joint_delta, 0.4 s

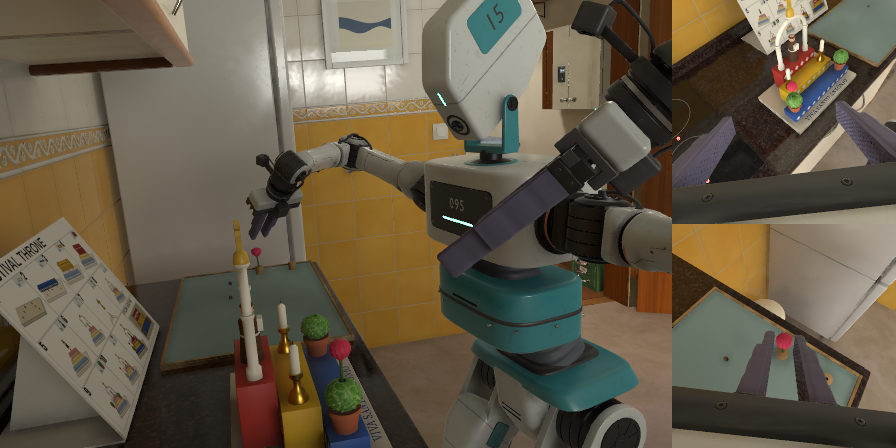R joints 141 71 -132 119 -116 108 110, 419 -517 129, 20 -68 -70, -96 -28 0, 25. L joints 96 84 -44 82 -58 103 -33, 411 437 310, 50 -59 -64, -76 -64 0, 128. Torso joints 302. Base. Camera 712 867 450, -34 -92 -22, -93 36 -8

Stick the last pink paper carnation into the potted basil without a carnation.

R452535525491452493479500 B500500500
